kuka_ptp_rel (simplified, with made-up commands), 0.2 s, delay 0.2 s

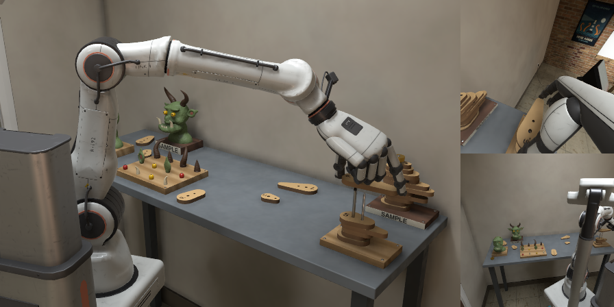R joints 71 2 100 -29 44 47, 263 -606 1045, 34 -15 -93, -39 -92 1, 94, tips 22 -12 175, 21 143 178, 9 64 89, -14 61 79, -31 60 72. Torso joints 384. Base. Camera -864 -646 1513, 89 30 -35, 31 -95 -1

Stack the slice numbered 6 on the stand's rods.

PTP_REL {A1 0.19, A2 0.36, A3 0.92, A4 0.70, A5 -1.41, A6 0.16}
GRIP(78.9)
